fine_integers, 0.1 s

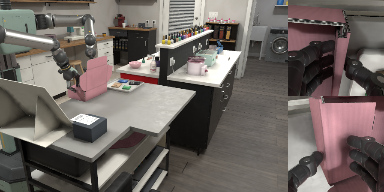R 558 33 84, 11 39 -91, 1 92 39, 38, tips 0 -28 145, 23 24 145, 0 27 147, -23 28 146. L 558 244 40, 19 -1 -98, 6 100 0, 4, tips 0 13 144, 23 -8 146, 0 -9 146, -23 -9 146. Base. Camera 1583 -1079 588, -41 84 -36, 90 44 1
55809,3280,8355,416,29763,6119,3769,0,-2825,14481,2303,2385,14542,0,2714,14657,-2303,2757,14638,55824,24386,4039,841,29503,-119,358,0,1264,14413,2303,-848,14553,0,-864,14555,-2303,-856,14622,0,0,0

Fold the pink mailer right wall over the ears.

55952,3818,6659,538,30136,3645,3915,0,-2865,14490,2303,3089,14747,0,2833,14637,-2303,2741,14644,55704,24419,3249,846,29577,-108,0,0,-916,13304,2303,254,14092,0,49,14173,-2303,273,14180,-1,18,3
